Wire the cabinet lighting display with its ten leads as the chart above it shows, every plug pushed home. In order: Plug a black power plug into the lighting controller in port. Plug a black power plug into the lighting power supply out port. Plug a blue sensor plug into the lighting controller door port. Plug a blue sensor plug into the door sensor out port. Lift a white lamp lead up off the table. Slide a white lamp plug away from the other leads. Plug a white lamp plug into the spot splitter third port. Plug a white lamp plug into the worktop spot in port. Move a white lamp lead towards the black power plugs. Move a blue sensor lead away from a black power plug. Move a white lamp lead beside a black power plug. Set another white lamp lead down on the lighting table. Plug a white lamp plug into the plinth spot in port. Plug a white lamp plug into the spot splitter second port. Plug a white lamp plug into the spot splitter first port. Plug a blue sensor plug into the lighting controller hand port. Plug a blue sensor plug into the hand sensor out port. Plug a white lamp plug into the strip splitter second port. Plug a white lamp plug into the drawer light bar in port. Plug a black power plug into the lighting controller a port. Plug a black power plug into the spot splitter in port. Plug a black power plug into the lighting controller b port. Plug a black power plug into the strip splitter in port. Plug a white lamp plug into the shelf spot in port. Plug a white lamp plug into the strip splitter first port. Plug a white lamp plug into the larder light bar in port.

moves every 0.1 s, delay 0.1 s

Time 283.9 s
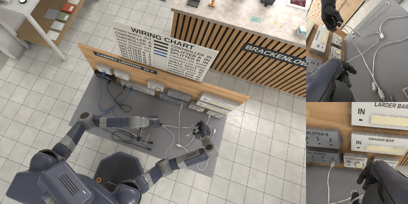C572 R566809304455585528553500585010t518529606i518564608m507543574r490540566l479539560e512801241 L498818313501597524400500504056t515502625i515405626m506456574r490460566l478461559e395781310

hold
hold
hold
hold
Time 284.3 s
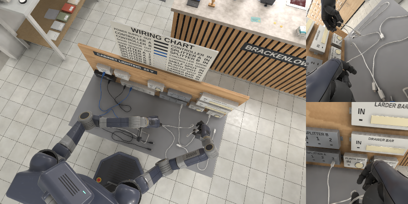C572 R566809304455585528553500585010t518529606i518564608m507543574r490540566l479539560e512801241 L498818313501597524400500504056t515502625i515405626m506456574r490460566l478461559e395781310

hold
hold
hold
hold
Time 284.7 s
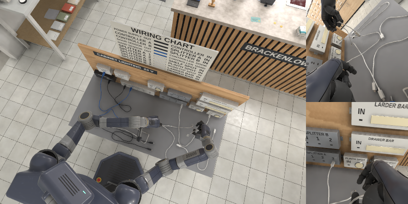C572 R566809304455585528553500585010t518529606i518564608m507543574r490540566l479539560e512801241 L498818313501597524400500504056t515502625i515405626m506456574r490460566l478461559e395781310

hold
hold
hold
hold
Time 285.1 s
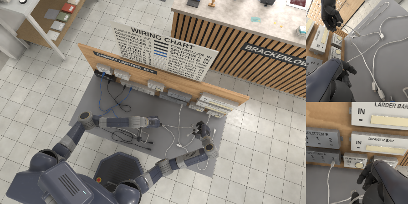C572 R566809304455585528553500585010t518529606i518564608m507543574r490540566l479539560e512801241 L498818313501597524400500504056t515502625i515405626m506456574r490460566l478461559e395781310

hold
hold
hold
hold
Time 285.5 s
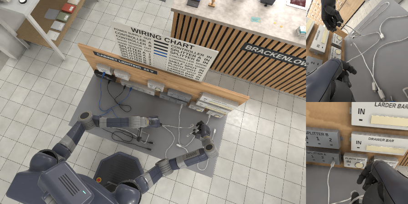C572 R566809304455585528553500585010t518529606i518564608m507543574r490540566l479539560e512801241 L498818313501597524400500504056t515502625i515405626m506456574r490460566l478461559e395781310

hold
hold
hold
hold
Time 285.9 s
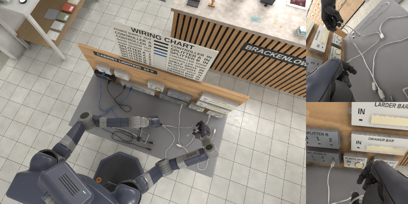C572 R566809304455585528553500585010t518529606i518564608m507543574r490540566l479539560e512801241 L498818313501597524400500504056t515502625i515405626m506456574r490460566l478461559e395781310

hold
hold
hold
hold
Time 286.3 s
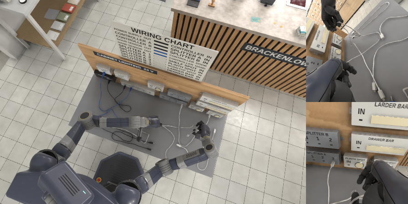C572 R566809304455585528553500585010t518529606i518564608m507543574r490540566l479539560e512801241 L498818313501597524400500504056t515502625i515405626m506456574r490460566l478461559e395781310

hold
R496504503499500499500 L486498502496496500500t500495499i500505499
R493509506499500497500 L472497506492492500500t501492496i500511491
R490512508498500497500 L461496509489489499500t500489490i500511489
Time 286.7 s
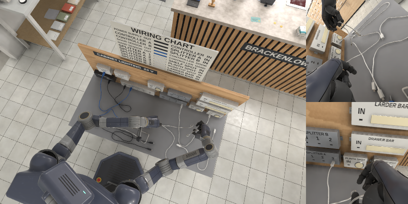C572 R566811305456585528553500585010t518529606i518564608m507543574r490540566l479539560e511802241 L494818313500598520400500500052t515499624i515408625m506456574r490460566l478461559e390783311

R490512508498501497500 L455496509487488499500t501487483i501511483
R492513507498501496500 L454496509486487498500i501509489e462513501
R493514506498500496500 L454496509486487498500t500494491i500503493
R494515505498500497500 L454496509487488498500t500497497i500503499
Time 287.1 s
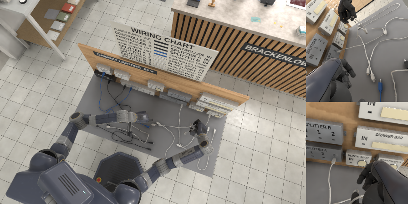C572 R562817308461588525554500584010t518529606i518564608m507543574r490540566l479539560e507805241 L476816317501600501402501481030t516485608i516423608m506456574r490460566l478461559e373790311

R495515504498501497500 L454496510487488497500t499500500i500502499
R496516502498501497500 L454497510487487496500t500498500i501505499m500500499r500500499l501500499
R498515501498500496500 L453497509487487496500i500501500m500500501r499500500l501500500
R501516499498500496500 L453497509487487495500t500495499i500502500m500500499r500500499e466516479
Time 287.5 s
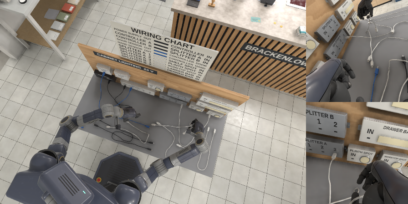C572 R561825310465591523554500584010t518529606i518564608m507543574r490540566l479539560e504808241 L456815321508598483407501462026t516483607i517427607m506456573r490460566l479461559e357799304

R504515497498501497500 L453497509487487494500t501499500i500499501m500500501r500500501l500500501e468515476
R506514496498501497500 L453497509488488494500
R507514495498501497500 L453497509489488493500t500501500
R508514495498500497500 L453498508489487493500
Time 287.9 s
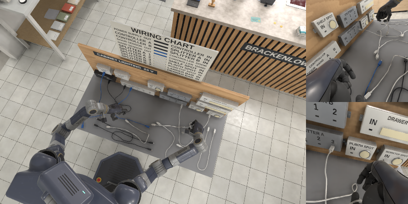C572 R564831309469593520555500584010t518529606i518564608m507543574r490540566l479539560e503809239 L436813325522592468417501445024t517481607i517426608m506456574r490460566l479461560e344807291

R509513495498500496500 L453497508489487492500
R509512494498500496500 L453497508489488491500
R509512494498501497500 L453498508490488491500e490509471
R510512494499501497500 L453498508491488491500
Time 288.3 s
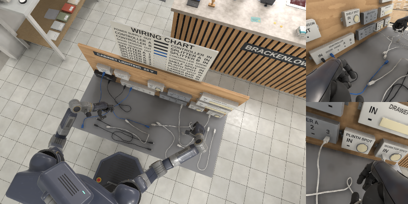C572 R568838307474595517555500583010t518529606i518564608m507543574r490540566l479539560e504809239 L417812328542582460429501429025t516481607i517426608m506456574r490460566l479461560e339813276

R510511494499501497500 L453498508491488490500
R511510493 L454498508491487490500
R511509493 L454498507492487490500
R511509493 L453498507493488489500
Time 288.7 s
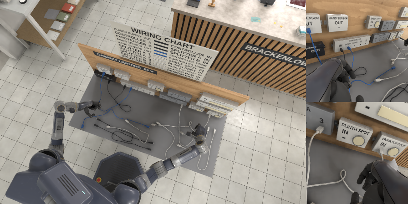C572 R573843304477596516556500583010t518529606i518564608m507543574r490540566l479539560e505808238 L397810332561568460445500416025t516481607i517426608m506456574r490460566l479461560e339817265

R509507494 L453498507494488488500e498502487
R505504496 L454498506494487488500e497501488
L454499506494487488500
R499499499 L453499506495488488500
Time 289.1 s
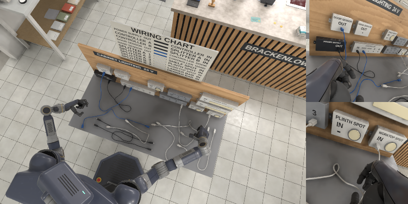C572 R576846302477596516556500583010t518529606i518564608m507543574r490540566l479539560e507807238 L378809336579552468463500407025t516481607i517426608m506456574r490460566l479461560e338818260

L454498506496488487500
L454498506497487487500
L455498506497487487500
L456498505498488487500
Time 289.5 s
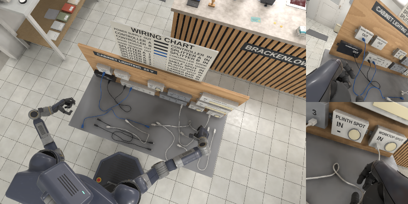C572 R576846302477596516556500583010t518529606i518564608m507543574r490540566l479539560e507807238 L358808340593533483481500402025t516481607i517426608m506456574r490460566l479461560e337817258

L458498505499488488500e492497498
L465499504499490490500
L473499502500492492500
L486499501
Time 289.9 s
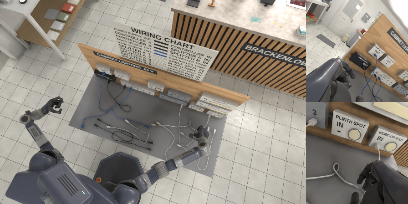C572 R576846302477596516556500583010t518529606i518564608m507543574r490540566l479539560e507807238 L341806343599516498498500400025t516481607i517426608m506456574r490460566l479461560e335816258

L496499500500499499500
L500499499
hold
hold
hold
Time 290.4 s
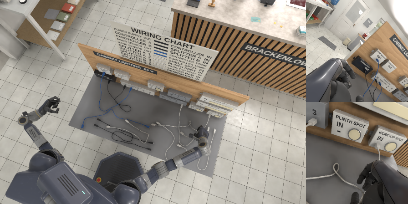C572 R576846302477596516556500583010t518529606i518564608m507543574r490540566l479539560e507807238 L339806343599514500500500400025t516481607i517426608m506456574r490460566l479461560e334816258

L501500499
hold
L501500499
hold
hold
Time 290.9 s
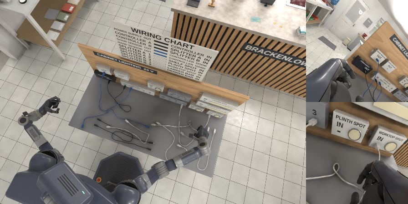C572 R576846302477596516556500583010t518529606i518564608m507543574r490540566l479539560e507807238 L339806343599514500500500400025t516481607i517426608m506456574r490460566l479461560e335816258

hold
Rt499492501i499509500
Rt498483504i498517504
Rt497482511i498522513
Rt497485512
hold
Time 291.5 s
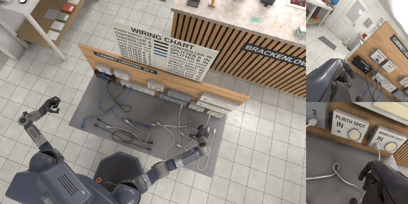C572 R576846302477596516556500583036t515513614i515584617m507543574r490540566l479539560e507807238 L339806343599514500500500400025t516481607i517426608m506456574r490460566l479461560e335816258

Rt499497504i500501502
Rt500499501
Rt501499500
Rt501495503i499507504
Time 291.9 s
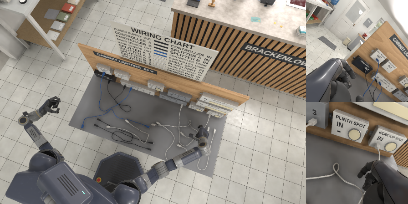C572 R576846302477596516556500583043t514507620i515588621m507543574r490540566l479539560e507807238 L339806343599514500500500400025t516481607i517426608m506456574r490460566l479461560e335816258

Rt501485504i500514504
Rt500486504i500512503
Rt501491501i501506500
Rt500497500i500501500
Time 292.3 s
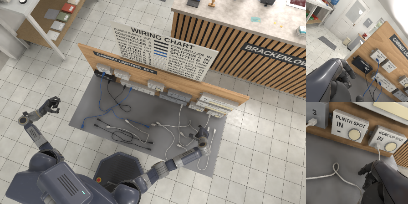C572 R576846302477596516556500583065t515493624i515602625m507543574r490540566l479539560e507807238 L339806343599514500500500400025t516481607i517426608m506456574r490460566l479461560e335816258

hold
R499495498
R498488496
R497479493
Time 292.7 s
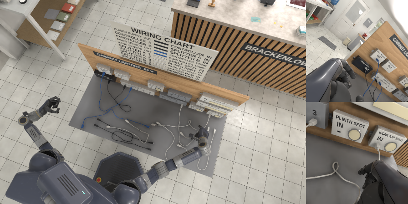C572 R576844302477596516556500583066t515491624i515602625m507543574r490540566l479539560e507807237 L339806343599514500500500400025t516481607i517426608m506456574r490460566l479461560e335816258

R495471490501501502500
R493464488503503505500
R490458488506505509500
R490460489508506511500
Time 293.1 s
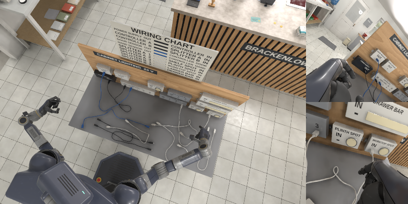C572 R573831298473594520559500581066t515491624i515602625m507543574r490540566l479539560e507808237 L339806343599514500500500400025t516481607i517426608m506456574r490460566l479461560e335816258

R492467490507505509500
R494478493505503506500
R497490497
hold
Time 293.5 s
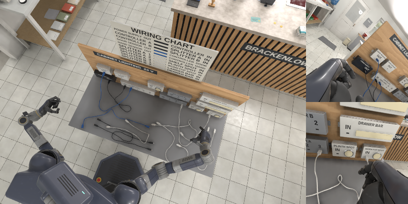C572 R570818295465589530564499577066t515491624i515602625m507543574r490540566l479539560e507807237 L339806343599514500500500400025t516481607i517426608m506456574r490460566l479461560e335816258

R500500499500500501500
hold
hold
hold
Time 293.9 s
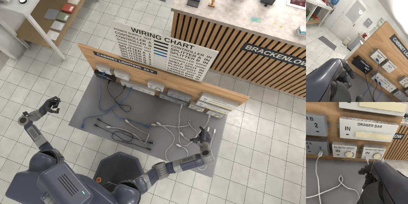C572 R570818295464588530564500577066t515491624i515602625m507543574r490540566l479539560e507807237 L339806343599514500500500400025t516481607i517426608m506456574r490460566l479461560e335816258

Rt500499500i500501500
Rt500498499i500502499
Rt500497499i500503499
hold
Ri500504499
hold
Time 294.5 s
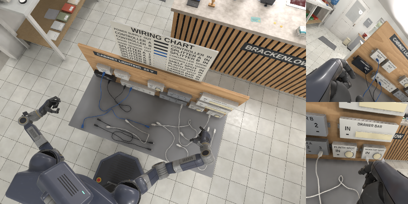C572 R570818295464588530564500577070t515489623i515604624m507543574r490540566l479539560e507807237 L339806343599514500500500400025t516481607i517426608m506456574r490460566l479461560e335816258

Ri500501500
hold
R494503499501502501500t500512501i500492501
R486511499502504503500t500516501i500488501
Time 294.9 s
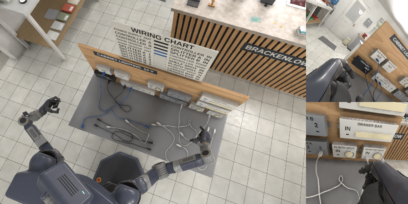C572 R569819295464588531565500576067t515490624i515602625m507543574r490540566l479539560e506808237 L339806343599514500500500400025t516481607i517426608m506456574r490460566l479461560e335816258

R476520499504507504500t500515501i500488501
R468527498506509506500t500512500i500493499
R465531498507510507500t500513500i500492499
R469533498507510506500t500513500i500490500
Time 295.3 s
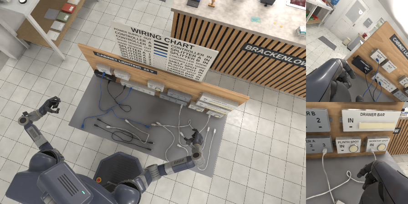C572 R556830296461582542574500567042t515509624i515589625m507543574r490540566l479539560e490818231 L339806343599514500500500400025t516481607i517426608m506456574r490460566l479461560e335816258

R479532498506508505500t500512500i500488500
R490527498504505503500t500510500i500488500
R497519498502503502500i500489500
R500508499501501501500t500501499i500496499l500500499
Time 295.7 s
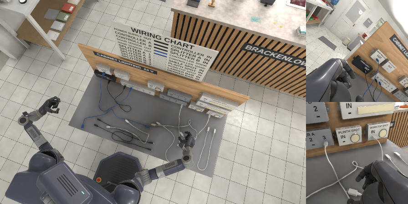C572 R550842295461577551580500560022t515522625i515574626m507543574r490540566l479539560e480822226 L339806343599514500500500400025t516481607i517426608m506456574r490460566l479461560e335816258

Rt500499500i500497500l500501500
Rt500501500i500497500
Rt501506499i501492499m500500498r500500498l500500499
Rt500501500i500498500m499500501r500500501l500499500
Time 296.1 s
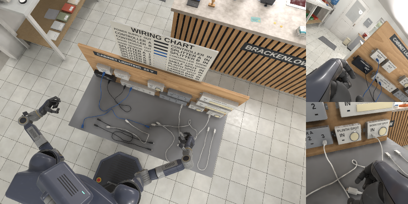C572 R550842296461577551580500560018t515523624i515569625m507543573r490540566l479539560e480822226 L339806343599514500500500400025t516481607i517426608m506456574r490460566l479461560e335816258

R501502501i500501500r500500501
R503505505500499500500t499498501r500500501l500500501
R503508506t500501500i500498500
R502510503t501510498i501490498m500500498r500500498l500501499
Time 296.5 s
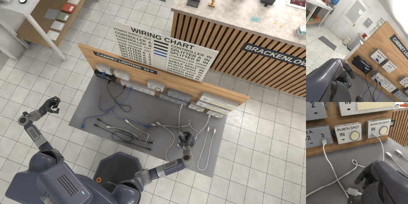C572 R551844297461577551579500561018t515523624i515570625m506543575r490540566l479539560e481821227 L339806343599514500500500400025t516481607i517426608m506456574r490460566l479461560e335816258

R501511499t500502500i499500500m501500500r499500500l501500500
R500509498t500508499i500494499m500500499r500500499l500500499
R500505499t499498501i499502501m500500501r500500501l500500501
R500502499t500506499i501493499m500500499r500500499l500500499
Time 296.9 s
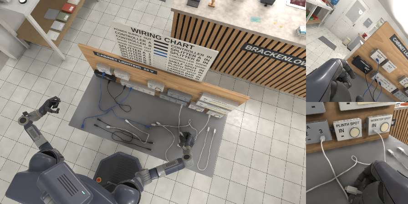C572 R551848297461577551579500561008t515530624i516564625m506543574r490540565l478539559e481822226 L339806343599514500500500400025t516481607i517426608m506456574r490460566l479461560e335816258

Rt500497501i500502501m500500501r500500501l501500500
Rt500501501i500498501
Rt500502501i500498501
Rt499504500i500495500
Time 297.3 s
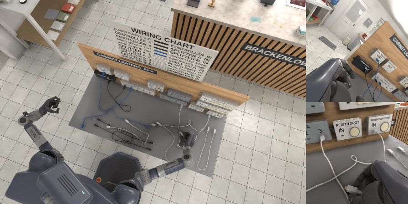C572 R551848297461577551579500561007t516531625i516563626m506543574r490540566l479539559e481822226 L339806343599514500500500400025t516481607i517426608m506456574r490460566l479461560e335816258

Rt499505500i500493500
Rt499505500i500494500
Rt499505500
Rt500510497i502489496m500500499r500500499
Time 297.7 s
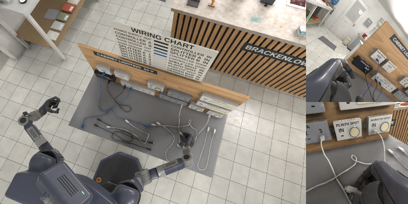C572 R551848297461577551579500561002t516533625i516559627m506543574r490540566l479539559e481822226 L339806343599514500500500400025t516481607i517426608m506456574r490460566l479461560e335816258

Rt501520493i504479492m500500497r500500497l500500498
Rt502527489i505473488
Rm500500497r500500497l501500497
Ri503474488m500500497r500500497
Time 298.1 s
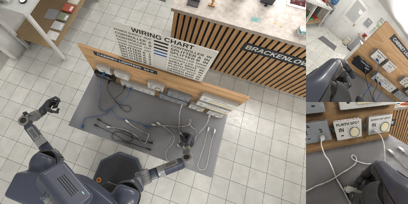C572 R551848297461577551579500561000t516535625i517556626m506543571r490540563l479539557e481822226 L339806343599514500500500400025t516481607i517426608m506456574r490460566l479461560e335816258

Rm500500497l501501497
Rm500500497r500500497
hold
R500499499t502528488i505473487m500500497r500501497l500500498
R500493499t502529488i505472487m500500497l500500498
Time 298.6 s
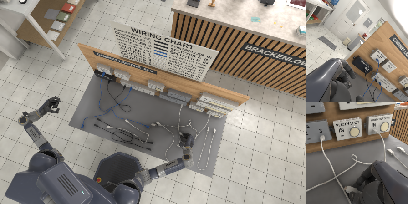C572 R551848297461577551579500561000t516535625i516556626m506543568r490540560l479540554e481822226 L339806343599514500500500400025t516481607i517426608m506456574r490460566l479461560e335816258

R500485499500502500500t502526490i505475489m500500497r500501497l500500498
R499477499500508500500t501518494i502482493m500500497l500501498
R498474500500514500500t501515495i502485494m500501498r499501498
R500475505500517500500t501516495i503484494m500501498
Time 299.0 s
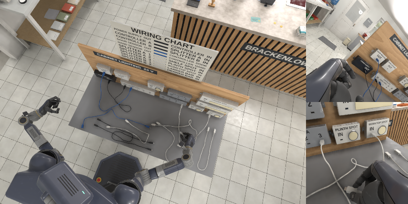C572 R551841297465577554584500554001t515535625i516557626m506544564r490541557l479541552e478822225 L339806343599514500500500400025t516481607i517426608m506456574r490460566l479461560e335816258

R503479511501517500500t502519493i504481492r499502499l500501499
R506486517501517500500t502517494i503483493m500501499
R507492521500518500500t501515495i501485494
R508496524500518500500t502515495
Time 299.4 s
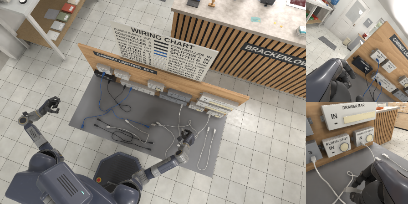C572 R554833304480577561595500530001t514535625i518557626m506545563r490543556l478542551e476822227 L339806343599514500500500400025t516481607i517426608m506456574r490460566l479461560e335816258

R508497525500517500500
R508497525500517500500t503517495i503483494
R507498524500518500500t503519494i503480493
R507499524500518500500t503516495i503483494
